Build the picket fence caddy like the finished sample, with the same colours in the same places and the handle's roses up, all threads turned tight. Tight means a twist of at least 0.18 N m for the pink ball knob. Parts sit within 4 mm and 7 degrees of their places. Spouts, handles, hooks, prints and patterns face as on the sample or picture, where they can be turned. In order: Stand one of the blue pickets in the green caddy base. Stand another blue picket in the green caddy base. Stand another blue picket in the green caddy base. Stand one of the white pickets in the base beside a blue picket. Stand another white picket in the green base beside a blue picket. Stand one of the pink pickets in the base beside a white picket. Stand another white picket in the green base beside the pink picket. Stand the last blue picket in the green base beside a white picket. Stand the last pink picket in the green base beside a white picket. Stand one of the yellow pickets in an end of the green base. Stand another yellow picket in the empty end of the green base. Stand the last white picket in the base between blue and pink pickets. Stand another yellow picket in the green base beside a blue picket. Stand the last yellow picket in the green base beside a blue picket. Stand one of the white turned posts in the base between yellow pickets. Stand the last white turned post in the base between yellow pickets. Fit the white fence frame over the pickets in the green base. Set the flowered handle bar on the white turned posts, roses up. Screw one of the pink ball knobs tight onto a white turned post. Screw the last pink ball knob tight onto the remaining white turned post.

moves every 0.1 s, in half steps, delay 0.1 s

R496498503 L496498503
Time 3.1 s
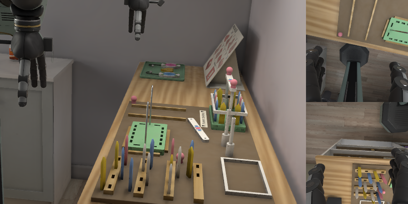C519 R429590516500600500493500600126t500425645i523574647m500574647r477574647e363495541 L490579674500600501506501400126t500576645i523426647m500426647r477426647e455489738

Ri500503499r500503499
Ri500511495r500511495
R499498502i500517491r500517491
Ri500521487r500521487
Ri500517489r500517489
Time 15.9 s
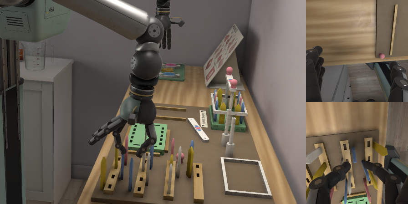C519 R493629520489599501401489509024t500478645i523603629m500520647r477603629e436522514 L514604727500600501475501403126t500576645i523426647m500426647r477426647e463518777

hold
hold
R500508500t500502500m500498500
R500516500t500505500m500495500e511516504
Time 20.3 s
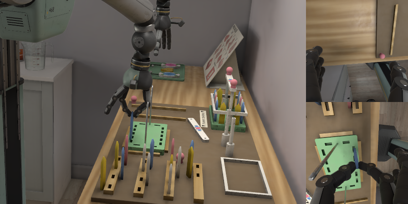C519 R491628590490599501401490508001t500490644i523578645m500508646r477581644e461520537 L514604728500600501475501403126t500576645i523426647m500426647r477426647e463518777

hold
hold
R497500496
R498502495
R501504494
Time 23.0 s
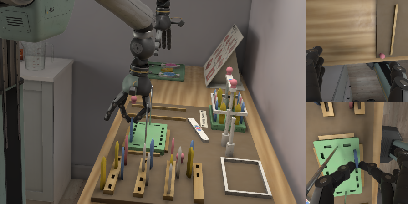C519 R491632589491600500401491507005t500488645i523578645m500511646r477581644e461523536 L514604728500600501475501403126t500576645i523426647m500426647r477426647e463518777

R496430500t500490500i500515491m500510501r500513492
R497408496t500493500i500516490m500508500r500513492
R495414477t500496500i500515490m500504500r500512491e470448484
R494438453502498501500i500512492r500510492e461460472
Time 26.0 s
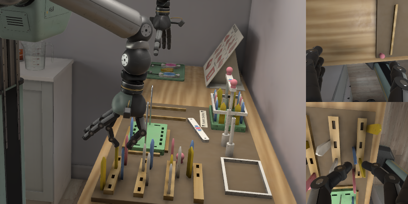C519 R487631536489599499401489495017t500482645i523602629m500517646r477603629e434523513 L514604728500600501475501403126t500576645i523426647m500426647r477426647e463517777

R497510501t500505500m500496500
R497504501t500505500m500496500
Rt500505500m500496500
Rt500505500m500496500
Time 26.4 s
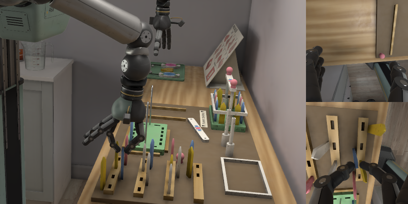C519 R487634536490599499401490495008t500487645i523602629m500512646r477603629e435525513 L514604727500600501475501403126t500576645i523426647m500426647r477426647e463517777

Rt500505500m500495500
Rt500503499m500495498
R497500501t500507496i500495504m500487494r500497502
Rt500512493i500494505m500479489r500494505
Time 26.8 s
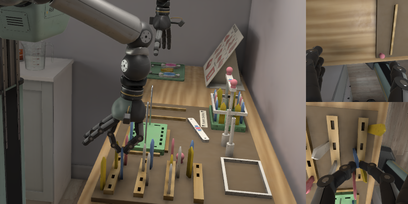C519 R487634536490599499401490495003t500490645i523602629m500510647r477603629e435525513 L514604727500600501475501403126t500576645i523426647m500426647r477426647e463517777

R497498501t500514493i500494505m500479489r500494505
R498482499t500514493i500494505m500479489r500494505
R498462499i500494505r500494505
R498430504i500493505r500493505
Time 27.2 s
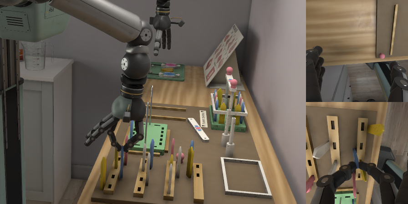C519 R487632536490599499401490495000t500491644i523595635m500509646r477596635e435524513 L514604727500600501475501403126t500576645i523426647m500426647r477426647e463517777

R497404510i500493504r500493505e488450505
R500396532502502501500e496444511
R502408558i500494504r500495503e512452520
R506432584500502500500i500493504r500497502e529460530
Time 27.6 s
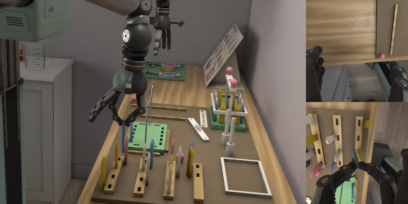C519 R487613540490599500401490496000t500491644i523587640m500509646r477589640e431515513 L514604727500600501475501403126t500576645i523426647m500426647r477426647e463518777

R508458598500504500500e544464540
R508480605499506502500i500497501r500498501e552476542
R506494609i500498501r500499500e558490544
R505500610502504501500i500497501e559496546
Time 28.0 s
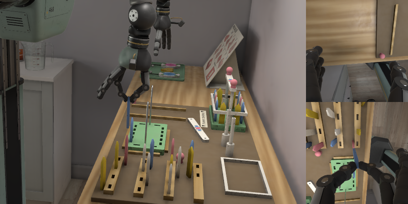C519 R489605561489599499401489499000t500491644i523581644m500509646r477585642e439507521 L514604728500600501475501403126t500576645i523426647m500426647r477426647e463518776

R507500611503504499500m500479489r500498501e558484557
R507500611503504499500r500496502e558478569
R506500609500504500500e556486568
R505504608500506500500e556502568
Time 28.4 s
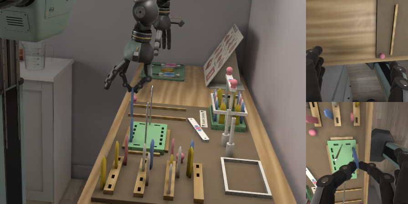C519 R491605585489599500401489502000t500491644i523578645m500509646r477583643e451504533 L514604728500600501475501403126t500576645i523426647m500426647r477426647e463517777

R506514609r500497501e557512570
R506536597503504499500e556528568
R505560587503504499500e555544567
R504574580501504498500r500498501
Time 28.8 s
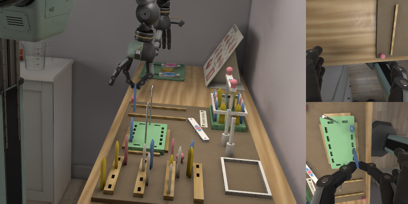C519 R492611608489599500401489506000t500491644i523578645m500509646r477579645e464506548 L514604728500600501475501403126t500576645i523426647m500426647r477426647e463517776

R503576573e546566562
R501562553501502498500e532556545
R500542530e518538526
R499520511
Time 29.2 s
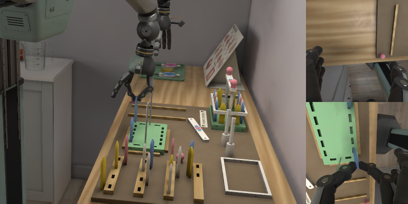C519 R493626622489599500401489508000t500491644i523578645m500509646r477578645e473518561 L515604728500600501475501403126t500576645i523426647m500426647r477426647e463518776

R497506501
hold
hold
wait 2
R497500496
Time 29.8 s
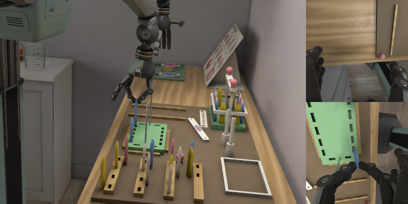C519 R493628623489599501401489508000t500491644i523578645m500509646r477577645e474521563 L514604728500600501475501403126t500576645i523426647m500426647r477426647e463518776

R498504495
R498506495
R497506496
R496508498
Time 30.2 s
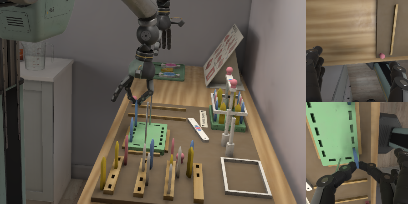C519 R493629622489599501401489508000t500491644i523578645m500509646r477577645e474521562 L514604728500600501475501403126t500576645i523426647m500426647r477426647e463518776

R496508498
R498506499
R500506500499500502500
R500506500
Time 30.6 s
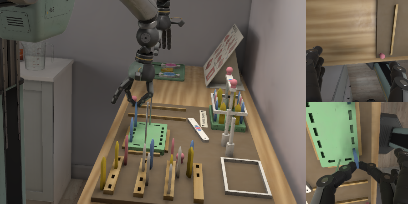C519 R493631622489599501401489508000t500491644i523578645m500509646r477577645e474523563 L514604728500600501475501403126t500576645i523426647m500426647r477426647e463518776

R498504499501500503500
R498504499
R498506499
R498506499
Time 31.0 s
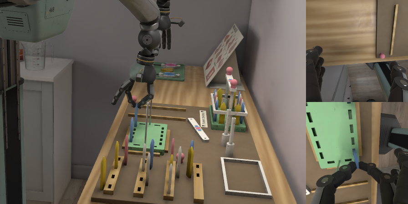C519 R494632622487599501401487508000t500491644i523578645m500509646r477577645e475524563 L514604728500600501475501403126t500576645i523426647m500426647r477426647e463518776

R496506498
hold
hold
R498502499
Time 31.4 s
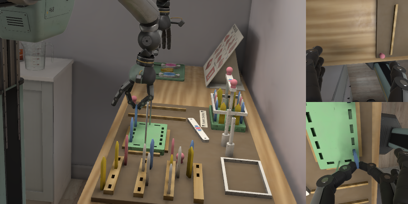C519 R493633622488599501401487508000t500491644i523578645m500509646r477577645e475524564 L514604728500600501475501403126t500576645i523426647m500426647r477426647e463518776

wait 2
Rt500507497m500489495
Rt500499500m500499500
R496500498m500501500
Rt500499500
Rt500499500
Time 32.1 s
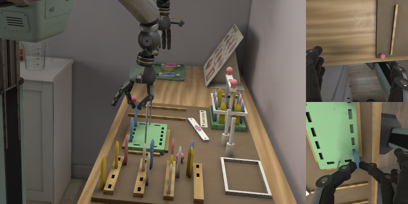C519 R494633622487599501401487508004t500490644i523578645m500511646r477577645e475524564 L514604728500600501475501403126t500576645i523426647m500426647r477426647e463518776

R498496499t500499500m500500499
R498484499t500494500i500502499m500504500r500502499
R498464499t500489500i500512493m500510500r500513493
R498434495t500489500i500517491r500519489
R503410486500502500500t500493500i500516490m500506500r500519488
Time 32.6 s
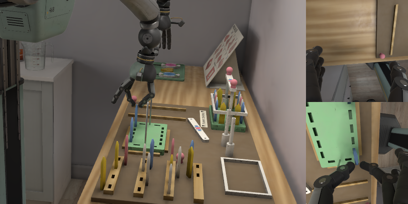C519 R494629622487599501401487508012t500485644i523581643m500515646r477581644e474522563 L514604728500600501475501403126t500576645i523426647m500426647r477426647e463518776

R520412463504504500500i500513491r500512491
R535432437507506499500i500505496r500507494
R546462416508510498500r500505496
R551486407510510499500i500504496e471494445
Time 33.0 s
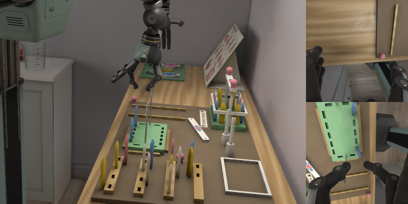C519 R498612615488599504401488510025t500478645i523598634m500520646r477599632e469513555 L514604728500600500475500403126t500576645i523426647m500426647r477426647e463518776

R555498405510510499500i500504497e474500452
R556498407509510496500
R554498406509510496500i500504496
R554498406509510496500i500502498
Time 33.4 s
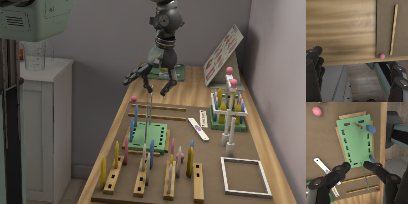C519 R511611596490599512402488517025t500478645i523601631m500520646r477603629e463512543 L515604727500600501475501403126t500576645i523426647m500426647r477426647e463517777

R555500405511512497500
R554502406511512497500
R549518411509510496500
R548536417507508495500
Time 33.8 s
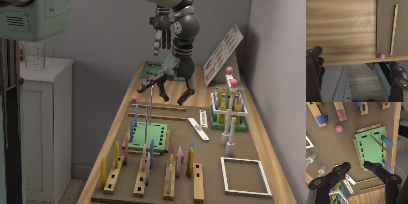C519 R523611576493598520404488524025t500478645i523603629m500520646r477603629e460515538 L514604728500600501475501403126t500576645i523426647m500426647r477426647e463518777

R545558422507508495500
R538568432506508497500
R528558449505506496500
R518540467502504496500
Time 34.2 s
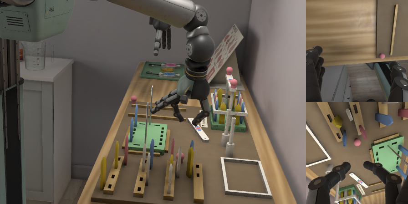C519 R534622560497596527405489529025t500478645i523603629m500521646r477603629e464525539 L514604728500600501475501403126t500576645i523426647m500426647r477426647e463518777

R507518483
hold
R496498500
hold
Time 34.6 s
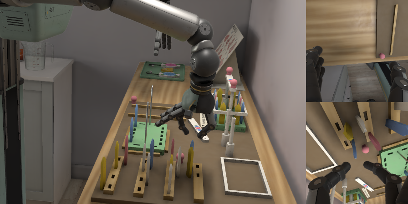C519 R537628555498596528405489530025t500478645i523603629m500521646r477603629e465530541 L514604728500600501475501403126t500576645i523426647m500426647r477426647e463518777

hold
hold
hold
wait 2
R495510497t500503500m500497500
